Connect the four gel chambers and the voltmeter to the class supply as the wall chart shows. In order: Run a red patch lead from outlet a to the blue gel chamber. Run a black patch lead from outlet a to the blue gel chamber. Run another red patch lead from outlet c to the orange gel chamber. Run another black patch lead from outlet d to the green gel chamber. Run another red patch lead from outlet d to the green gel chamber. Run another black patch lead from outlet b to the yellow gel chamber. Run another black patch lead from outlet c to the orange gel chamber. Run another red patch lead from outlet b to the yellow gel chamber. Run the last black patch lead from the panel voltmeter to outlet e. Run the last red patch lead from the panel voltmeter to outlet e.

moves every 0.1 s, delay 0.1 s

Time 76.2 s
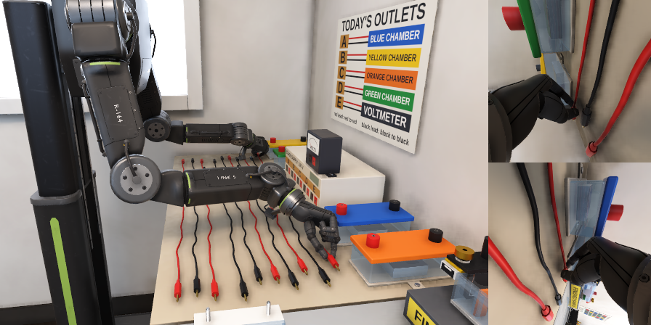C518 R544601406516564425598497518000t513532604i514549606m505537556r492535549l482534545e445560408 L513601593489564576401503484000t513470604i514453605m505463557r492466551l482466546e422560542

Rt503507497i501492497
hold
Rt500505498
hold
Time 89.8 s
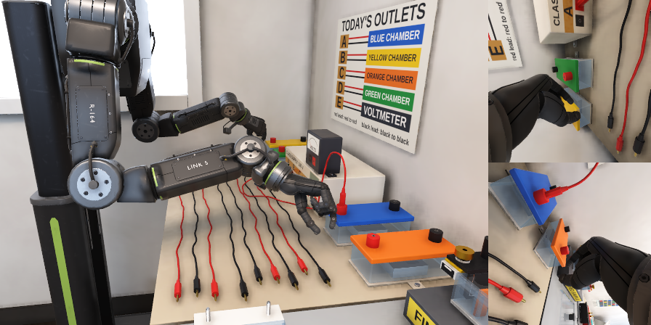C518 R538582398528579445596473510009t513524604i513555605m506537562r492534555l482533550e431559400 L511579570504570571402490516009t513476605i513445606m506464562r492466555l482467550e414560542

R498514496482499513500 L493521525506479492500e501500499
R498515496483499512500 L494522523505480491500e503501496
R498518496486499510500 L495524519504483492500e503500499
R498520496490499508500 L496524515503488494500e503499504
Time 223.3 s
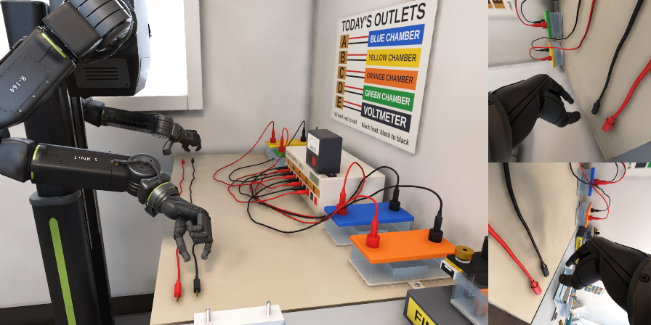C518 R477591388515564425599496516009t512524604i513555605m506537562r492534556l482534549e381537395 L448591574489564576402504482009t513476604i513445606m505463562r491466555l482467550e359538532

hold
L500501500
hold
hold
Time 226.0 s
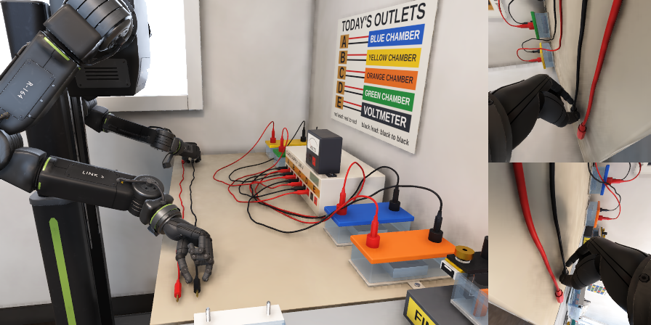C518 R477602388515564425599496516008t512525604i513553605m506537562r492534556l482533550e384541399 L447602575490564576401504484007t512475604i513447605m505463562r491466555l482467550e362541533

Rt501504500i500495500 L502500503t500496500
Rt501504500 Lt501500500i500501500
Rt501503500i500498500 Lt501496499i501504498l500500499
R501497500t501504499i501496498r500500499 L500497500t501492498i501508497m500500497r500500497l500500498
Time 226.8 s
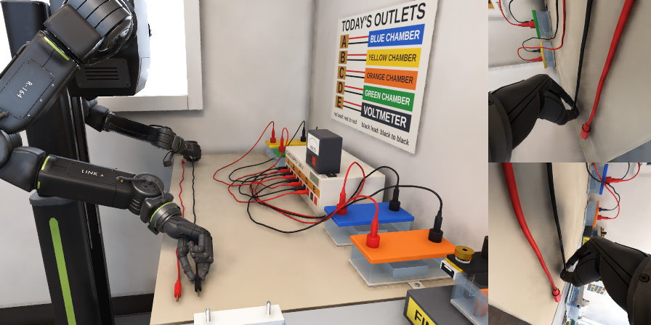C518 R478601388515564425599496516000t513529604i514547605m506537560r492534553l482533548e384541398 L448601576490564576401504484000t513470604i514453604m505463559r492466552l482467548e362541534

Rt500505499r500500498 Lr500499498l500499498
Ri500496499m500500498l500501498
hold
Lt505494499i502505498
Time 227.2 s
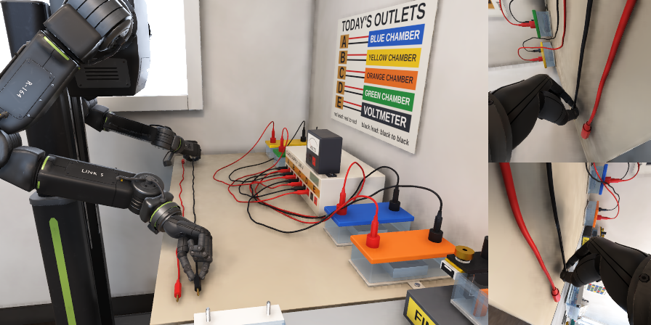C518 R478601388515564425599496516000t513529604i514547605m506537557r492534551l482533546e384541398 L448601576490564576401504484000t513470603i514453604m505463557r492465550l482467546e361541534

Rm500500499r500501499
hold
hold
hold
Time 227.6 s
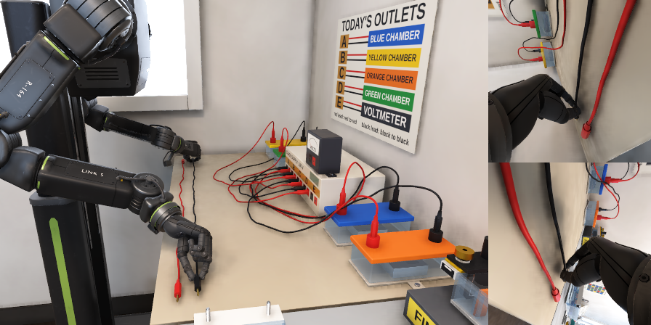C518 R478601388515564425599496516000t512529604i513547605m506537556r492534551l482534546e384541398 L448601576490564576401504484000t517470604i515453604m505463557r492465550l482466546e361540534

Lt499494499
hold
hold
hold
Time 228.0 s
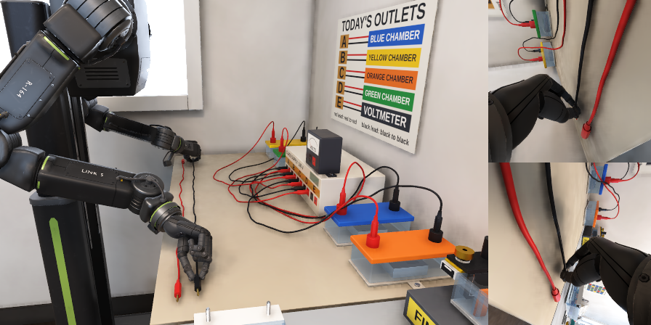C518 R478601388515564425599496516000t512529604i513547605m506537556r492534550l482534546e384541398 L448601576490564576401504484000t516470605i515453604m505463557r492465550l482466546e361540534

hold
Rt506509497i502495498
hold
hold
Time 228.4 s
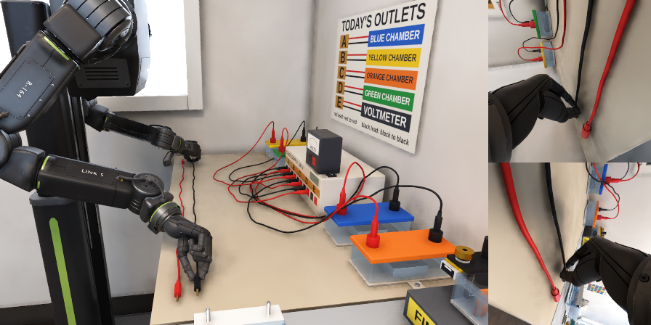C518 R478601388515564425599496516000t515530604i514547605m506537556r492534550l482534546e384541398 L448601576490564576401504484000t516470605i515453604m505463557r492465550l482466546e361541534

Rt502507498
Rt500506498i500494498
Rt498506498
hold
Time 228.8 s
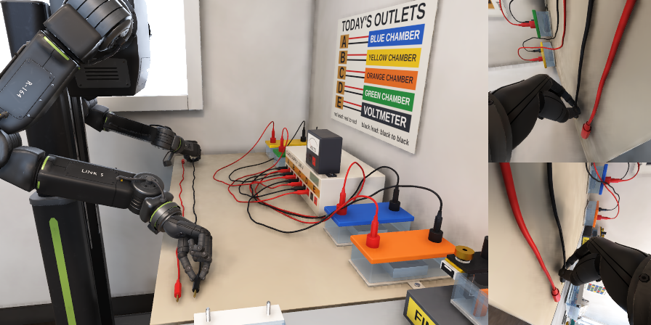C518 R478601388515564425599496516000t517531604i515548605m506537556r492534550l482534546e384541398 L448601576490564576401504484000t516470605i515453604m505463557r492465550l482466546e361541534

hold
hold
R502485503500497500500t501506498 L504485496500503499500
R504472508501493499500e494487484 L509471489500506497500
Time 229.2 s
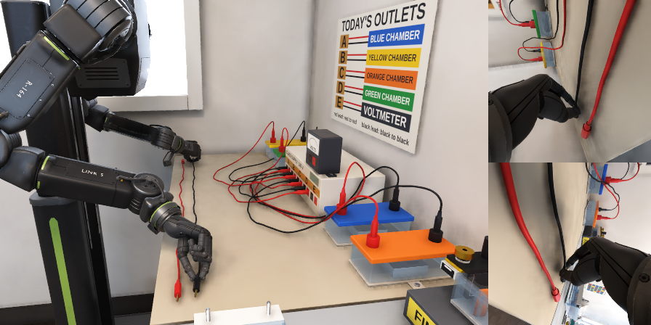C518 R478601388515564425599496516000t516531604i514548605m506537556r492534550l482534546e384541398 L448601576490564576401504484000t516470605i515453604m505463557r492465550l482466546e361541534

R508462516501487498500t502506498e494483477 L517461478500512495500
R512461525501482497500e498484474 L524459467500516492500
R517465533501479496500t501506498e503488474 L531463458500520491500
R520471538501477496500t500506498 L535468453500521490500
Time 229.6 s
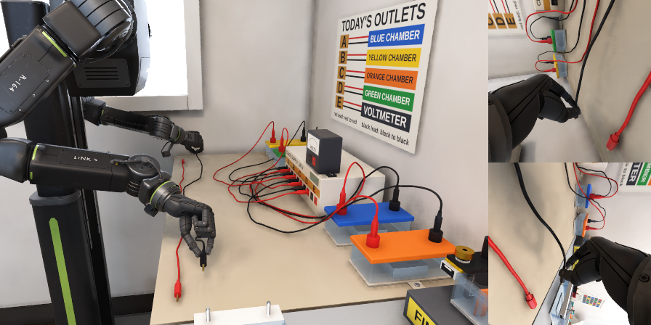C518 R481589394527564429595493530000t517531604i514548605m506537556r492534550l482534546e382536392 L454589568504564577401510497000t516469605i515453604m505463557r492465550l482466546e359537536

R522477541501476496500 L538472451500522491500
R524481543500476496500 L539475449500522491500
R525485544500476496500 L539477449501522491500e515513511
R525488544500476496500 L539478448501522492500
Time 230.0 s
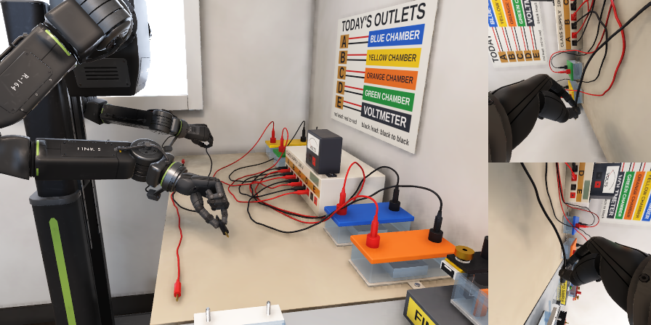C518 R488581408548563439583489554000t517531604i514548605m506537556r492534550l482534546e386535384 L467579552529562573404520521000t516469605i515453604m505463557r492465550l482466546e360538537

R525491544501476497500 L539479448501523493500
R526493544501476497500 L540479448500523494500
R526495543501476497500 L540478448500523494500
R527496542500475497500 L539478448500523495500
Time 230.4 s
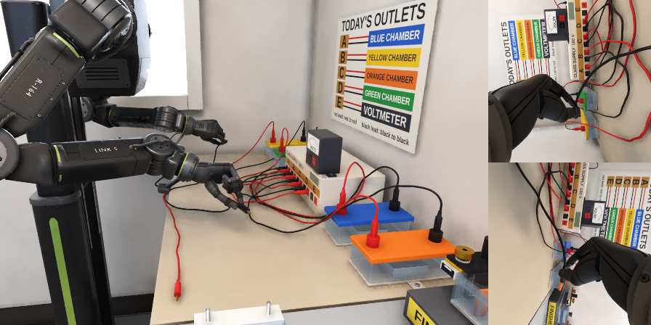C518 R497578423565561454566486574000t517531604i514548605m506537556r492534550l482534546e397539378 L480572534551558564414526544000t516469605i515453604m505463557r492465550l482466546e367544542

R527498541500475498500 L539478448500523496500
R527499541500475498500 L539478448499523497500
R527501541501476498500 L539477448499523498500
R527503540501476499500 L539476449499523498500
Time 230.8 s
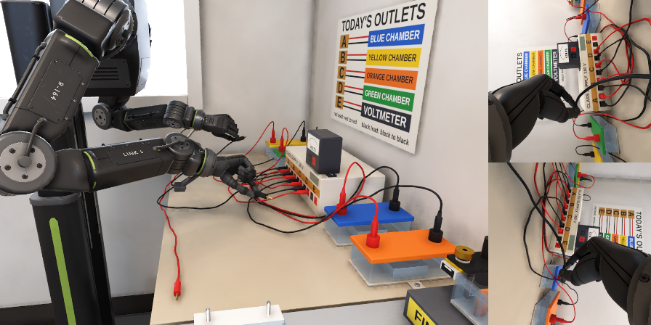C518 R506577437576559474543485589000t517531604i514548605m506537556r492534550l482534546e413542373 L494565517567556549429530564000t516470605i515453604m505463557r492465550l482466546e381551547

R528505538501476499500 L539476449499523499500
R528508537500475499500 L539477449498523500500
R528511535500475499500 L540478449498523500500
R528514534501475499500 L540480449497523501500
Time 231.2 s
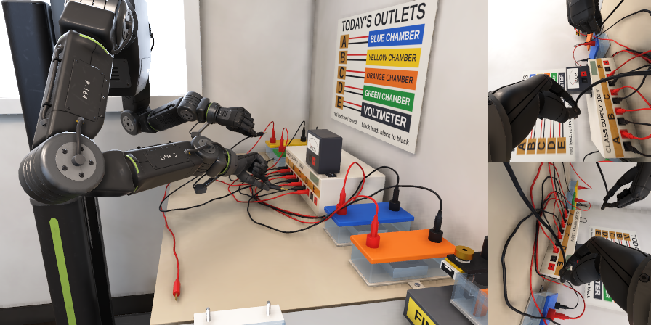C518 R515579451581558496517484597000t517531604i514548605m506537556r492534550l482534546e432543370 L507557499577556530447531579000t516470605i515453604m505463557r492465550l482466546e403556552

R528518531501476500500 L541484450497523501500
R527522527501476500500 L541490454497521501500
R524525521501479500500 L536500463497518501500
R521525514501482500500 L529509474497514501500
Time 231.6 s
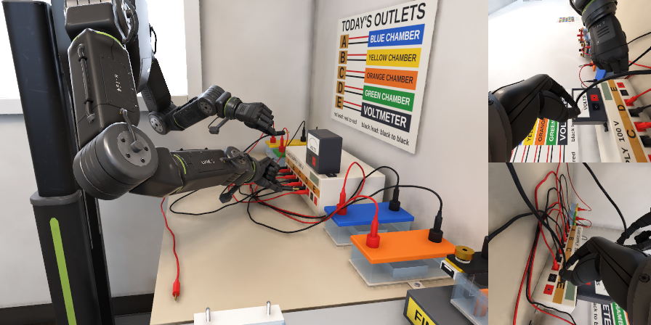C518 R523586462580557518490483598000t517531604i514548605m506537556r492534550l482534546e452540372 L521553483582557509467533588000t516470605i515453604m505463557r492465550l482466546e428556553

R515522508 L520514485498509501500
R509517505500494500500 L513514493
R504511503 L507510497
R502506502 L503506499
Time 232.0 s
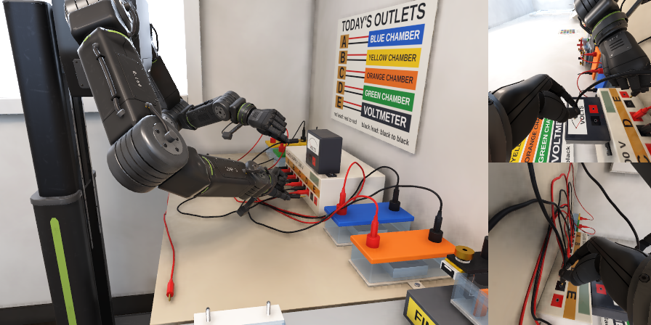C518 R528593465577557528478482596000t517531604i514548605m506537556r492534550l482534546e463538375 L528557477582558500475535590000t516470605i515453604m505463557r492465550l482466546e438553553

hold
R501501501
hold
hold
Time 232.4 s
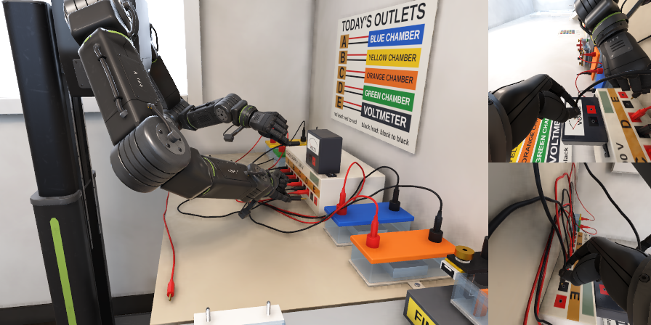C518 R529594466577557529477482596000t517531604i514548605m506537556r492534550l482534546e464539377 L528558477582558500476535591000t516470605i515453604m505463557r492465550l482466546e438553553

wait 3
R498499500 L498499501
R497499500
L497499501
hold
hold
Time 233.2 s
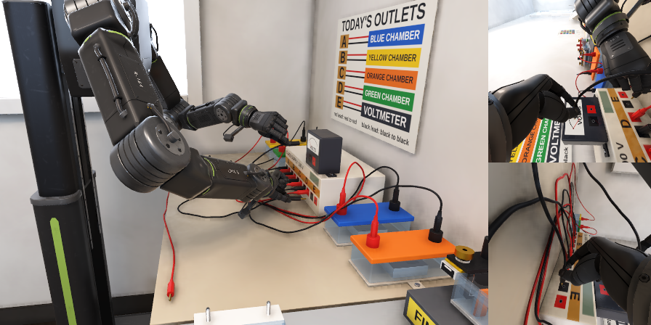C518 R529594466577557529477482596000t517531604i514548605m506537556r492534550l482534546e463539376 L528558477582558500475535591000t516470605i515453604m505463557r492465550l482466546e438553553

hold
R500499501500498499500 L500505501500502499500
R501499500500497498500 L501510501500503499500
R502499500500495497500 L502515502500504499500
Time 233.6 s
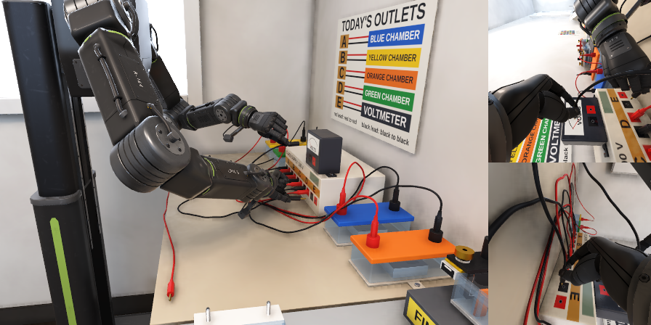C518 R529594466577557529476483596000t517531604i514548605m506537556r492534550l482534546e463539376 L528559477582558499477535591000t516470605i515453604m505463557r492465550l482466546e438553553

R502500500500495497500 L503516503500505499500
R502500500501495496500 L503517502500505499500
R502499500501495497500 L502517502500505499500
R502499500501495497500 L502517502500505499500
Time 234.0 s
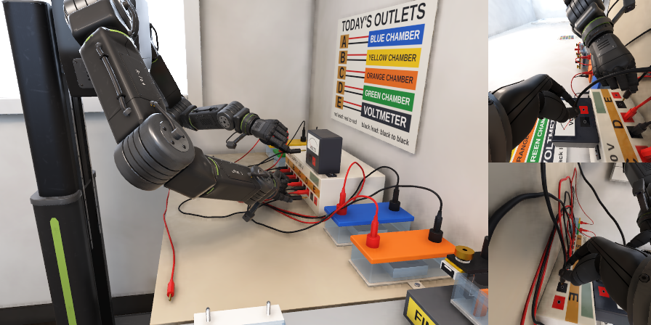C518 R530594466577554534470483594000t517531604i514548605m506537556r492534550l482534546e465538377 L529564477582557495482535592000t516470605i515453604m505463557r492465550l482466546e439551555

R502499500500495497500 L502516503500505499500
R503500500 L503511502
R504500501 L504506502
R505499501 L505501501
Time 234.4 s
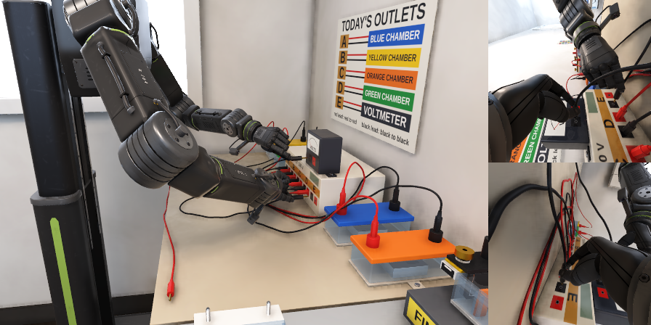C518 R531594466577552538465484592000t517531604i514548605m506537556r492534550l482534546e467537377 L530569478582556491486535593000t516470605i515453604m505463557r492465550l482466546e441550558

R505499501 L505500502
R505499501 L505499501
R505499501 L505499501
R503499501
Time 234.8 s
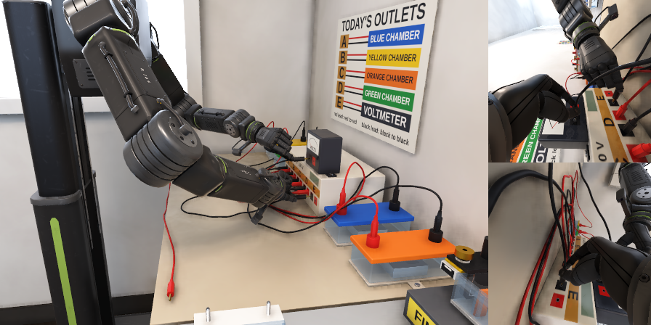C518 R533594466577552538465484592000t517531604i514548605m506537556r492534550l482534546e468537378 L532570478582556491487535593000t516470605i515453604m505463557r492465550l482466546e442549558

hold
hold
hold
R501499501500501500500t496499500i500499500m500500506r500499505l500499504 L501499501t497498500i498497501m500501506r500501505l500501504
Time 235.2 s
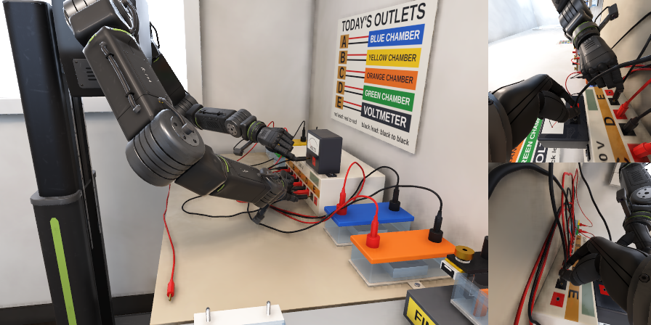C518 R533594466577552538465484592000t517531604i514548605m506537556r492534550l482534546e469537378 L533569478582556491487535593000t516469605i515453604m505463557r492465550l482466546e443548558

R503499501t496504499i500495498m500500505r500499504l500499503 L502500501t498494498i499502499m500501504r500501504l500501503
R504500501500502500500t497506499i500493498m500500501r500501500l500500501 L504500501t498492497i500504498m500500501r500500501l500499500
R505500501500502500500t499507498i501492497m500500497r500500498l501500498 L505500501t499493498i501507498m500500497r500500498l501500498
R508500502t499508497i502491497r500500498 L508500502t499494498l501500498
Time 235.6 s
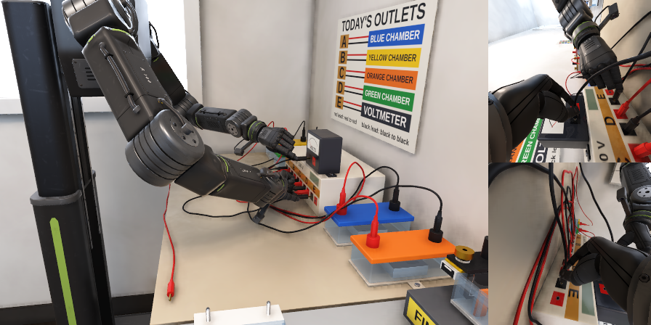C518 R534594466577552537467483593000t516531604i513548605m506537560r492534553l482533548e469537379 L534569478582556491487535593000t515468604i514451604m505463560r492466553l482467548e444548558

R512500503t499509497i502489496m500500497r500500498l501501498 L511500503m500500497r500500498l500500498
R514500503t499510496i502488495r500500498l500500498 L514500503
R513500503t499512495i502486494m500500497r500500498l500500498 L513500503r500499499
R514499502t498513495i502485494r500500498l500500498 L514500503
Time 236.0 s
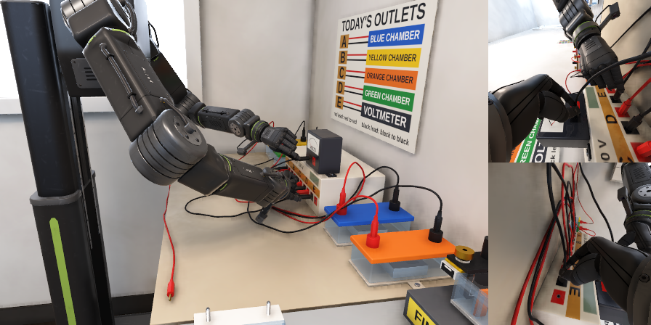C518 R536594467577552537467483593000t517532603i514548605m506537556r492534550l482533545e470537380 L536569479582556490487535593000t516468604i514453605m505463557r492466551l482467545e446547558

R516500502m500500498r500500498 L515501503t497493498i500505498m500500501l500500501
Rm500501498r499501498l500501499 L514502502
Rt496509497i502489496
Rt495504499i501494498m499500500r499501500l500501500
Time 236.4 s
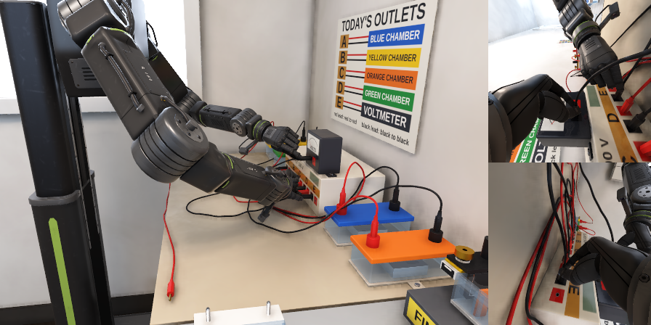C518 R537594467577552537467483593000t519532603i514547605m506538554r492534548l482534544e472537381 L537569479582556490487535593000t517469605i514453604m505463557r492465551l482467546e448546558

Rm500499502r500501501l500500501
hold
Rm500500503r500500502l500499502
R509502501 L509502502
R505501500 L505502502
R501501499 L501502501
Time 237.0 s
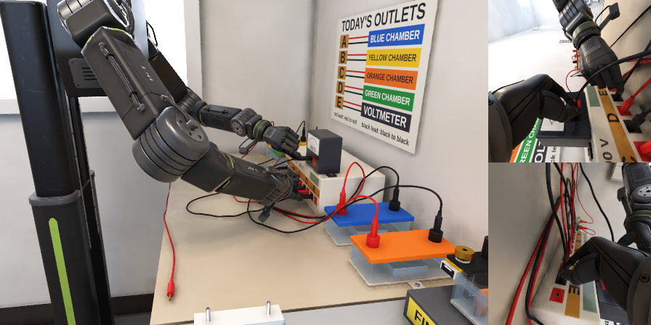C518 R537594467577552537467483593000t519532604i514547605m505537556r491535550l482533545e472537381 L537569479582556490487535593000t517469605i514454604m505463557r492465551l482467546e448546558

R497501499 L497502500
R496501499 L496501500
Rt497506498r500500501
Rt498507497i502492497
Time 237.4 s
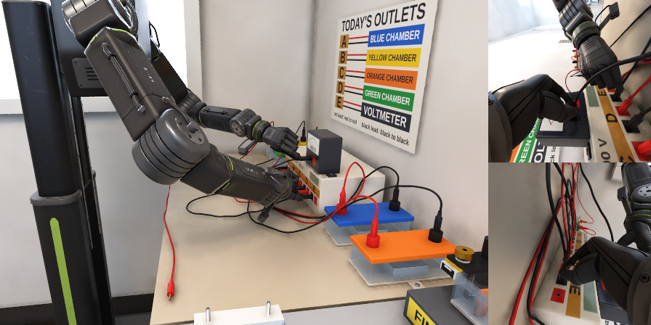C518 R537594467577552536467483593000t517531604i513547605m505537557r491535550l482533546e471537380 L537569479582556491487535593000t515469604i514453604m505463557r492465551l482467546e447547558

Rt498509497i501491497m500500499r500500499 Lt500493498
Rt498507498i501492497m500500498r500500498l501501499 L498500500
Rt499505499i501494498
Rm500500498r500501498l500501499
hold
Rt500503499i501497499r500500499 Lt500497499i500503499
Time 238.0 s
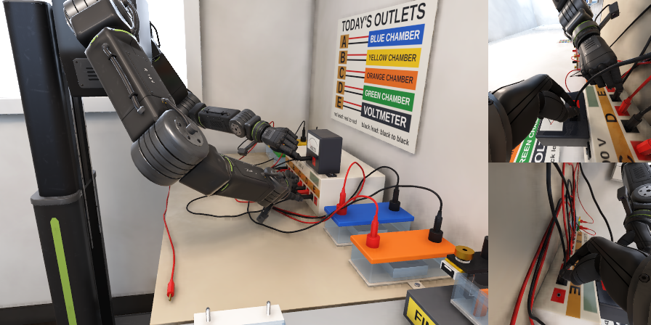C518 R537594467577552536468483593000t516531604i514548605m505537554r491536548l482535544e470537380 L536569479582556491487535593000t515468604i514452604m505463557r492465551l482467546e446547558

Rt500500499i499500500m500500501r500499501 Lt501500500i500501500
Rt500499500i500501500 Lt500501500i500499500
Rt500498500i500502500 Lt500502500i500498500
Rt500498500i500502500 Lt500502500i500498500
Rt500497500i499503500 Lt500503500i499497500
Rt499496500i499504500m500500501r500500501l500500501 Lt500505500i500496500m500500501r500500501l500500501
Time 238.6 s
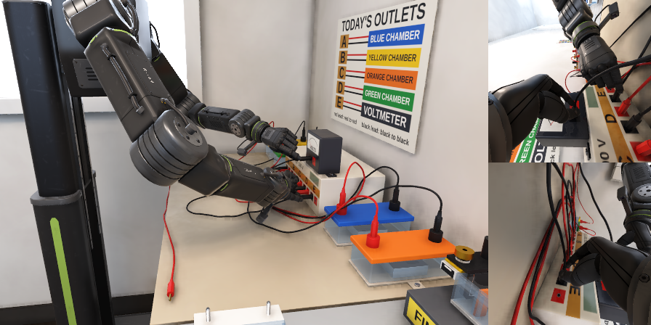C518 R536594467577552536468483593002t516529604i513550605m505537555r492535549l482535545e470537380 L536570479582556491487535593001t515471605i513450605m505463557r492465551l482467546e446547558

Rt498496500m500500502r500499503l500500502 Lt499505500m500500502r500501502
Rt498497500r500499504l501499504 Li500498501m500501503r500501504l501501502
Rt498498500m500500502r500500504 Li499499501r500501503l501501502
R494495498500501500500t498499500i500501500m500500502l500500502 L494496502500499500500t499500500m500500502
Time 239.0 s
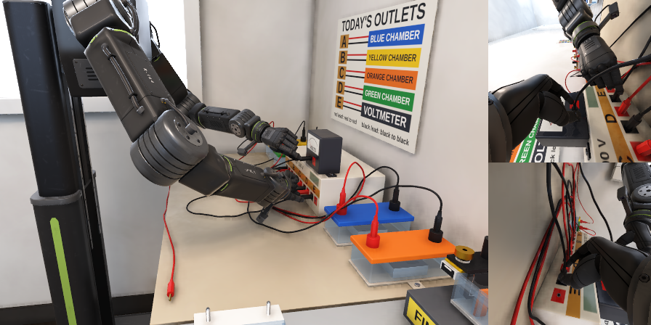C518 R536594467577552536467483593008t514525604i513554605m506537557r492534553l482534547e470537380 L536570479582556491487535593008t514476605i513446605m506464560r492466554l482467548e446547558

R487488495500504500500r500500502l500500501 L486490506501498500500t499500500r500500501l500500501
R478482490499508502500m500500502 L475487512502494501500m500499501l500500501
R471479484498514503500 L464486520503488502500m500499501
R466479480497519504500m500500502 L457490528505482503500
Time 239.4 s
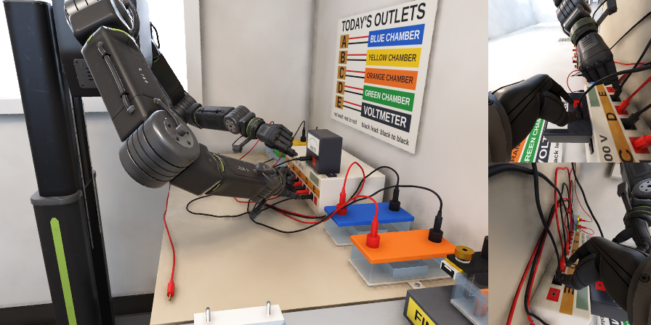C518 R532591465579553532473484595009t513524604i513555605m506537559r492534555l482534549e467537376 L531567481582557495483534593008t513476605i513446606m506464561r492467555l482468549e442548559

R465482476497522504500l500499501 L455495534506479503500
R466485473497523504500m500500502 L455500539506477502500i500499500
R467489470497524504500 L456505541506476502500
R468491469496524504500 L457508543506476502500
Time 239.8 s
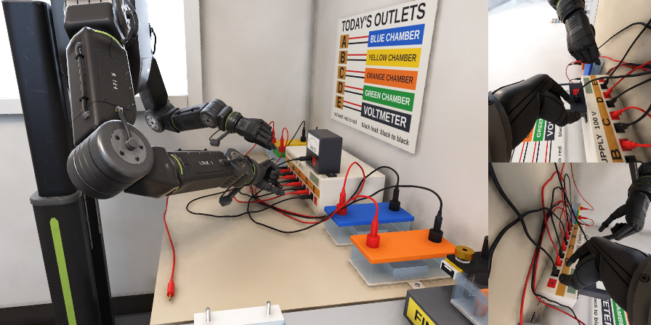C518 R521585456581558511497486599009t513524604i513555605m506537562r492534555l482533550e451539370 L517566492579559516462528588009t513476605i513446606m506463562r492466555l482468550e423554557

R468493467496525504500e445506499 L457510543506476502500
R469495466496525503500e446504502 L456512544505476502500
R469496466496525503500e446503505 L456513544505476502500
R469497465496525503500 L456513545505476503500e439488481
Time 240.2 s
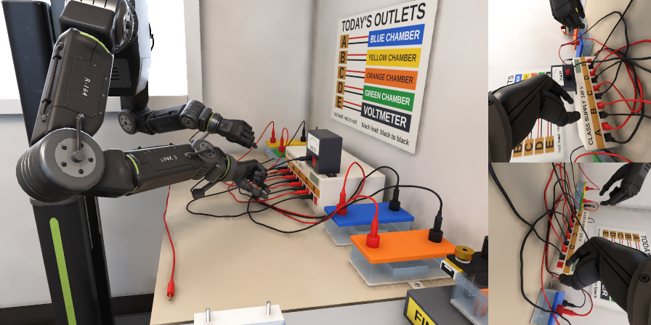C518 R511583445578562487524491597009t513524604i513555605m506537562r492534555l482533550e433541369 L503569507570560539439522577009t513476605i513445606m506463562r492466555l482468550e401556552

R469498464497525502500 L456513545505476503500e442485480
R470499463497525502500 L456513546504476503500e445482479
R470500463497525502500 L455514546503476502500e447480477
R470501462497525502500 L455513546503476502500e451477477
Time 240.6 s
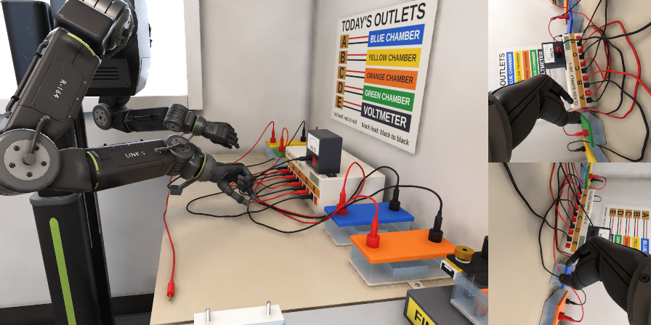C518 R501582432569563465549495587009t513524604i513555605m506537562r492534555l482533550e415541371 L488573522556560558421517559009t513476605i513445606m506463562r492466555l482468550e382551547

R470501461497525501500 L455513547502476503500e456476478
R470502461498525500500 L455513547502476503500e461475480
R470502460498525500500 L454513547501476503500
R470503459499525500500 L454512547500476503500
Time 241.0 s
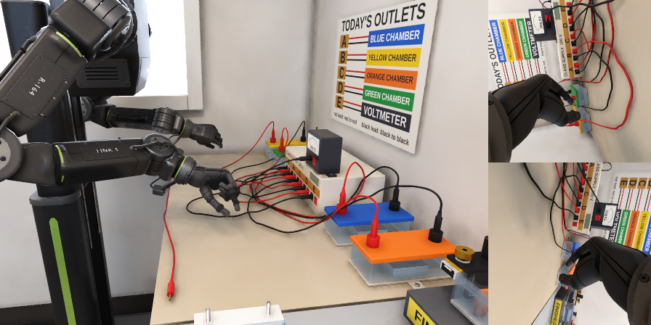C518 R491582418556563446571497570009t513524604i513555605m506537562r492534555l482533550e399538375 L473577538537560571408514536009t513476605i513445606m506463562r492466555l482468550e367544540

R471503458499525500500 L454512547500477504500
R471505457500525500500 L454512547499477504500
R471506457500524500500 L454513546499477505500
R471508457500524500500 L455514546498477505500
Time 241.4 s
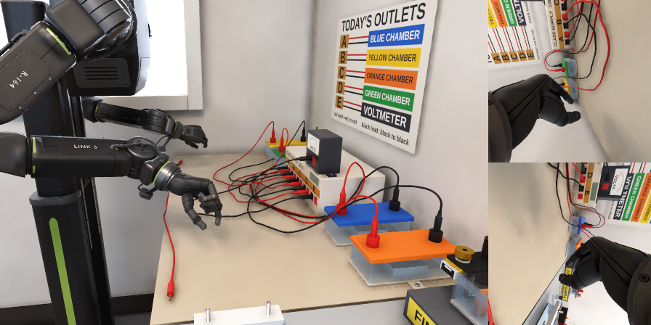C518 R481583404539563433588497548009t513524604i513555605m506537562r492534555l482533550e386533382 L457581553515562577401510512009t513476605i513445606m506463562r492466555l482468550e357535536

R472511457501525499500e478491518 L456517545498478505500e488486494
R476516462501522499500 L461520539499481504500e492491496
R481521469501517500500 L470523530499486503500
R487521479501511500500 L480521520500491502500
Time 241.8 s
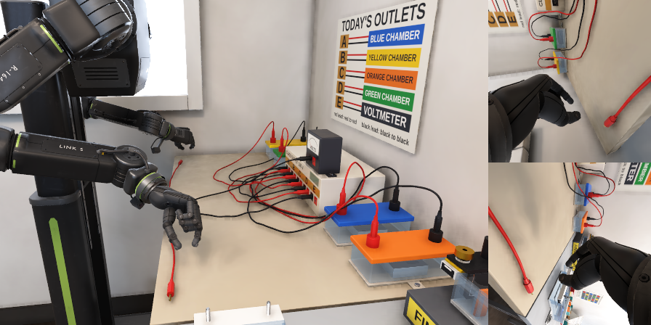C518 R472587390521564426597496524009t513524604i513555605m506537562r492534555l482533550e379529387 L442587567495564577401506489009t513476605i513445606m506463562r492466555l482468550e352530534

R492516488 L489516511500495502500
R496510494500503500500 L495510505
R499505497500502500500 L498505503
R500503499
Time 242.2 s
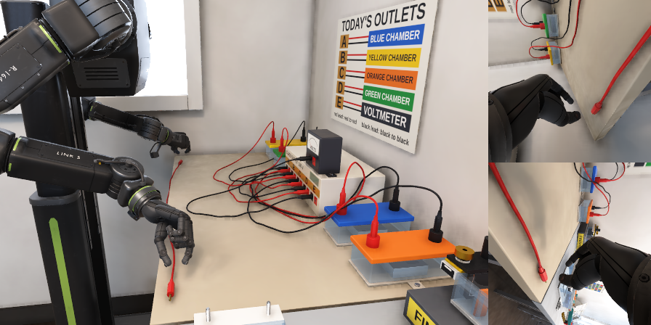C518 R469592385515564425599496517009t513524604i513555605m506537562r492534555l482533550e377530389 L438592571489564576402504483009t513476605i513445606m506463562r492466555l482468550e352530533

hold
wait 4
R502500500 L502500500
L503501500
R502501500
